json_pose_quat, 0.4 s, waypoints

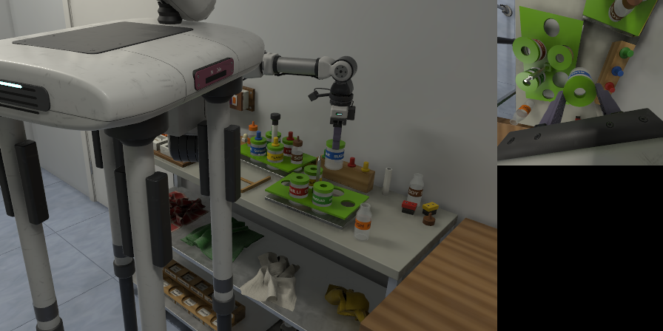R 618 -277 178, 0 0 -100, 97 22 0, 55. Base. Camera -710 -616 709, 82 39 -42, 44 -90 2
{"arm": {"position": [0.618, -0.277, 0.178], "rotation": [0.001, 0.623, 0.783, -0.001], "gripper": 0.055}, "base": [0.000, 0.000, 0.000]}

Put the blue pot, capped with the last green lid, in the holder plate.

{"arm": {"position": [0.565, -0.302, 0.164], "rotation": [-0.003, 0.666, 0.746, -0.003], "gripper": 0.045}}
